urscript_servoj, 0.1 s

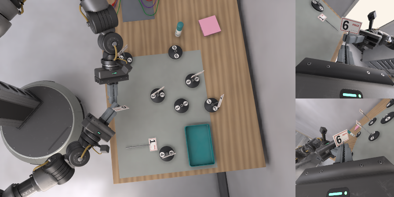R joints 59 -16 -87 61 -3 14 -80, 464 374 140, -1 100 0, 74 1 -68, 3. L joints 95 95 -119 121 -15 17 -83, 437 386 122, 54 -68 -49, -50 -73 47, 3. Torso joints 737. Camera 623 359 1037, -10 12 -99, 78 63 0
servoj([1.0250, -0.2748, -1.5238, 1.0605, -0.0561, 0.2426, -1.3990]) # right
rq_move(248) # right
servoj([1.6510, 1.6520, -2.0739, 2.1102, -0.2631, 0.2898, -1.4469]) # left
rq_move(248) # left
set_torso([0.737])

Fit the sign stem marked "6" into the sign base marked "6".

rq_move(255) # right
servoj([1.6504, 1.6526, -2.0744, 2.1112, -0.2626, 0.2889, -1.4472]) # left
rq_move(255) # left
